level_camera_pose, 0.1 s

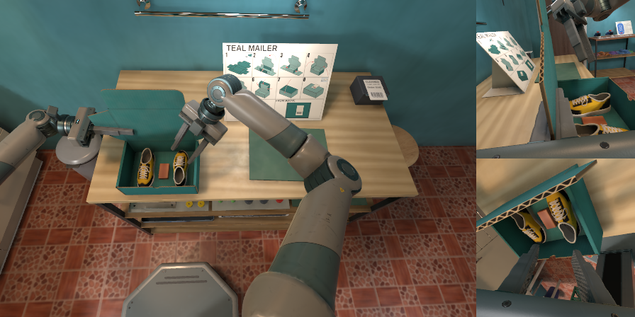R -144 663 355, -50 83 -25, 77 31 -55, 55. L -331 678 444, 99 14 3, 3 -5 -100, 2. Base. Camera 830, 4 89 45, 100 -4 0
R464666339450583475577531445055 L417669361599514503503495400002 B500500500

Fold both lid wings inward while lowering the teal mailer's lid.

R475664339437573475564532430051 L417669361599514503503495400000
